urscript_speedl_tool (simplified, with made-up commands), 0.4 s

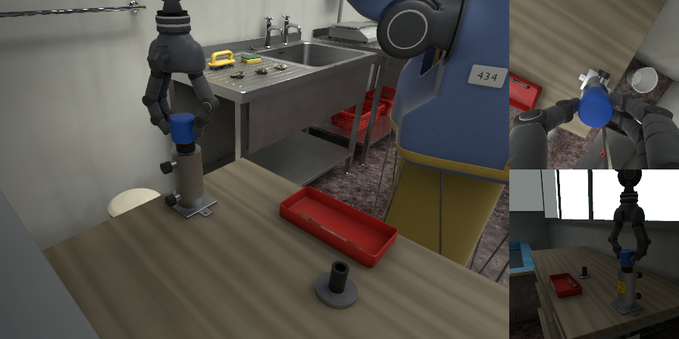R -140 271 634, 1 100 -1, -94 1 34, 43, tips 0 -33 176, 15 33 178, -15 33 178. Base. Camera 474, 1 51 86, 100 -2 0

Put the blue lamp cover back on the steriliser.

speedl(in_tool([0.000, -0.001, 0.020, 0.00, 0.00, 0.00]), a=5)
rq_move(207)
set_thumb([0.000, 0.000, 0.000])
set_index([0.000, 0.000, 0.000])
set_middle([0.000, 0.000, 0.000])
set_base([0.000, 0.000, 0.000])
